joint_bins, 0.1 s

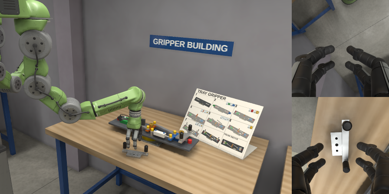R joints 38 -3 35 74 130 134 72, 408 -449 926, 0 0 -100, 94 35 0, 66, tips 18 -41 147, 18 41 147, -18 41 147, -18 -41 146. L joints 31 -8 48 78 106 164 42, 426 401 1011, 0 0 -100, -83 55 0, 23, tips 19 19 146, 18 -19 146, -18 -19 146, -18 18 146. Torso joints 836. Base. Camera -465 -1075 1534, 80 52 -32, 56 -83 4

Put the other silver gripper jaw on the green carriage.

128 131 121 126 134 118 134 134 128 128 128 128 128 128 128 128 128 128 128 128 128 128 128 128 128 128 128 46 128 128 128 128 128 128 128 128 128 128 128 128 128 128 128 128
